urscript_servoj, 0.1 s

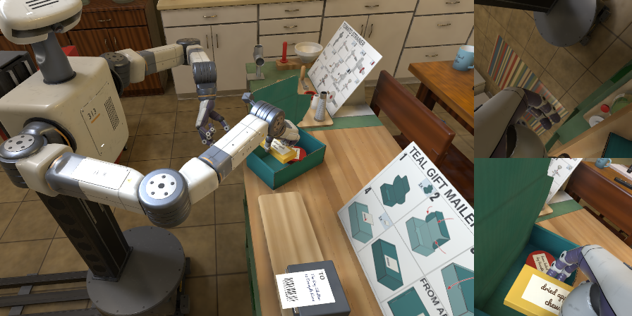R joints 85 13 -80 71 87 -57 18, 623 96 142, -20 20 -96, 73 68 -1, 50, tips 15 13 124, 24 78 125, 6 79 125, -10 43 56, -22 42 51. L joints 73 60 -70 131 91 -71 -108, 438 138 124, 69 -32 -65, 72 35 60, 41, tips 15 -19 124, 24 -75 125, 6 -74 125, -10 -40 66, -21 -39 60. Torso joints 637. Base. Camera 622 -670 763, -12 74 -66, 99 13 -4
servoj([1.4848, 0.2251, -1.4001, 1.2368, 1.5269, -0.9985, 0.3226]) # right
rq_move(122) # right
set_thumb([0.015, 0.013, 0.124]) # right
set_index([0.024, 0.078, 0.125]) # right
set_middle([0.006, 0.079, 0.125]) # right
set_ring([-0.010, 0.043, 0.056]) # right
set_little([-0.022, 0.042, 0.051]) # right
servoj([1.2687, 1.0527, -1.2175, 2.2875, 1.5806, -1.2381, -1.8811]) # left
rq_move(147) # left
set_thumb([0.015, -0.019, 0.124]) # left
set_index([0.024, -0.075, 0.125]) # left
set_middle([0.006, -0.074, 0.125]) # left
set_ring([-0.010, -0.040, 0.066]) # left
set_little([-0.021, -0.039, 0.060]) # left
set_torso([0.637])
set_base([0.000, 0.000, 0.0000])

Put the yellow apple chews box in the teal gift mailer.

servoj([1.4513, 0.1266, -1.3836, 1.1449, 1.5485, -0.9905, 0.2131]) # right
rq_move(162) # right
set_thumb([0.016, 0.034, 0.121]) # right
set_index([0.023, 0.067, 0.123]) # right
set_middle([0.006, 0.069, 0.123]) # right
set_little([-0.021, 0.041, 0.052]) # right
servoj([1.2696, 1.0512, -1.2174, 2.2882, 1.5800, -1.2387, -1.8791]) # left
rq_move(148) # left
set_base([0.000, 0.000, 0.0002])
